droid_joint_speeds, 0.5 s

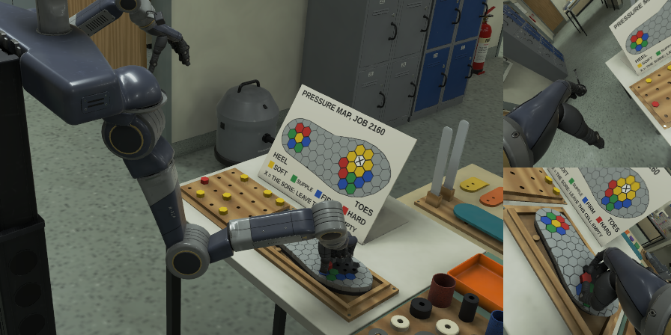R joints 47 26 -6 80 38 -89 -63, 470 -415 889, 2 1 -100, 89 45 2, 9, tips 16 30 107, 18 62 109, 7 45 62, -10 43 55, -22 42 51. L joints 58 78 -55 112 63 -100 40, 473 250 1171, 0 0 -100, -100 0 0, 96, tips 15 12 123, 21 -106 124, 4 -106 125, -13 -107 122, -28 -104 102. Torso joints 654. Base. Camera -508 -1211 1846, 58 65 -49, 76 -64 6

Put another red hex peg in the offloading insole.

[0.00, -0.02, 0.00, -0.01, 0.00, 0.02, -0.02, 1.00, 0.000, 0.000, 0.000, 0.000, 0.000, 0.000, 0.000, 0.000, 0.000, 0.000, 0.000, 0.000, 0.000, 0.000, 0.000, 0.00, 0.00, 0.00, 0.00, 0.00, 0.00, 0.00, 0.00, 0.000, 0.000, 0.000, 0.000, 0.000, 0.000, 0.000, 0.000, 0.000, 0.000, 0.000, 0.000, 0.000, 0.000, 0.000, 0.000, 0.000, 0.000, 0.000]
